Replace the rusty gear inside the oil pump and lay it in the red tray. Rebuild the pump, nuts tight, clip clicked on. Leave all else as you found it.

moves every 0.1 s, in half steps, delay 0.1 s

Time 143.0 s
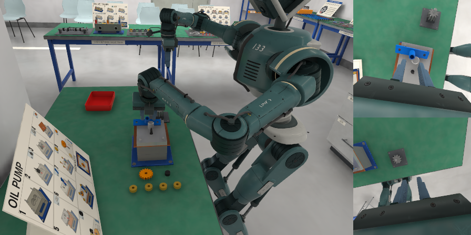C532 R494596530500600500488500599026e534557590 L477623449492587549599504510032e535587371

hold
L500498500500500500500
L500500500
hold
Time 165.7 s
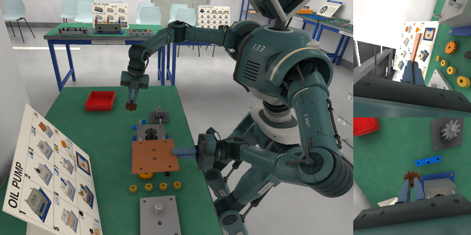C532 R451623487479598501597521512011e505562548 L501623397401500488501600499004e580587342

R434514586502500514500
R434514586501500517500
R437512586501500517500
R435512587500500516500
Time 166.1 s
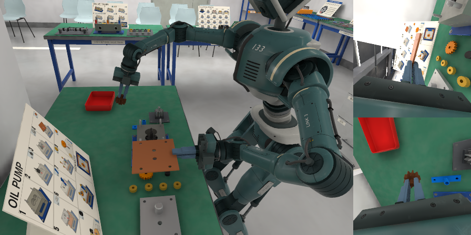C532 R437627506468595502594532512011e508565557 L501623397401500488500600499004e580587342

R435512587500500516500
R435512587502500514500
R435510584502500514500
R435514584500500516500
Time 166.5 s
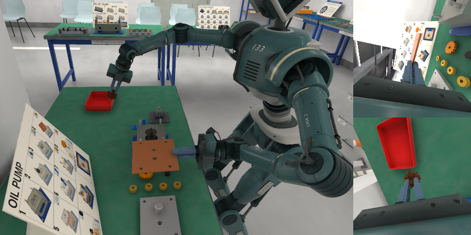C532 R423630525458591503590541512011e510568561 L501623397401500488500600499004e580587342

R441522579500500516500
R451528566500500513500
R470530539501500510500
R489528515
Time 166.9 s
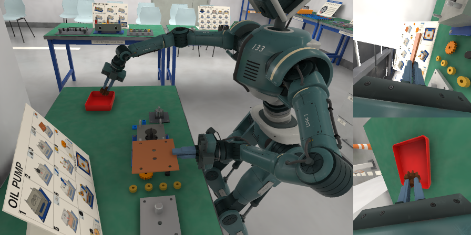C532 R412636540450587503586549512011e510573560 L500623397401500488501600499004e580587342

R498514501
hold
hold
R502498499
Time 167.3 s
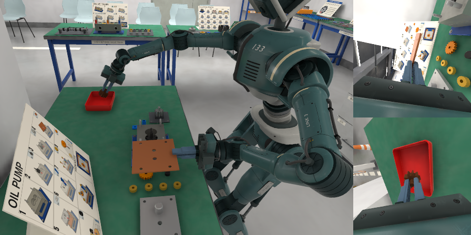C532 R412638540449586503586550512011e510575560 L501623397401500488501600499004e580587342

hold
R500506500
R499520498
R500534497
R502542499
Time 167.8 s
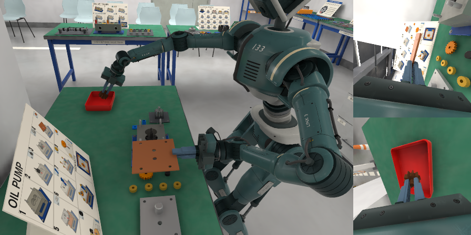C532 R412642540449586503586550512011e510577558 L501623397401500488501600499004e580587342

R503538500
R501528502
R500514500
hold
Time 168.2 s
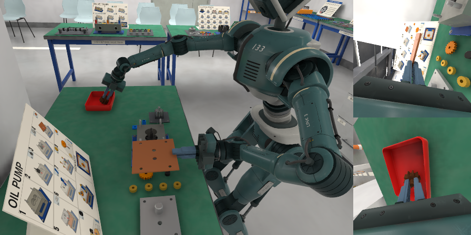C532 R412648540449586503586550512011e509580556 L501623397401500488500600500004e579587342

hold
R502508499500500500515
hold
R501504502
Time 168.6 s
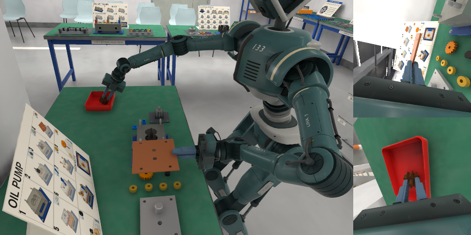C532 R412649539449586504586550512026e509581556 L501623397401500488501600499004e579587342

hold
R501496502
R507484499
R514468498
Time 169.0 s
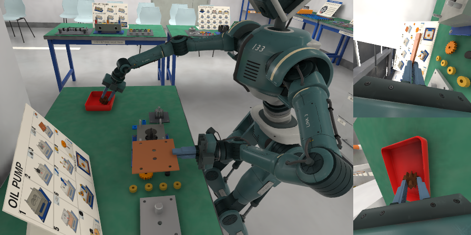C532 R412648540449586504586550512026e510580557 L501623397401500488501600499004e580587342

R520456496
R526456494499498496500
R550468481498494488500
R576482466499490483500e519470541
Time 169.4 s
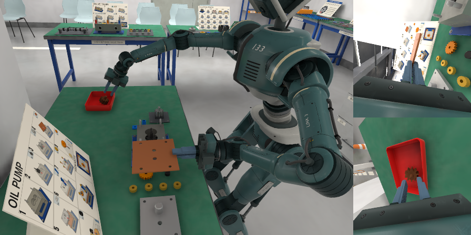C532 R419639537452588502587547514026e513574565 L501623397401500488500600499004e579587342

R594492459500488479500
R604498456500488476500
R607502456500488476500
R607502456500486476500
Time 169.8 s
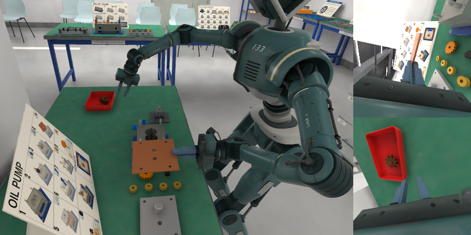C532 R441638528466594499592533522026e517569573 L501623397401500488500600499004e580587342

R607502456502486475500
R607500456503486476500
R608500457503486476500
R606500457503486476500
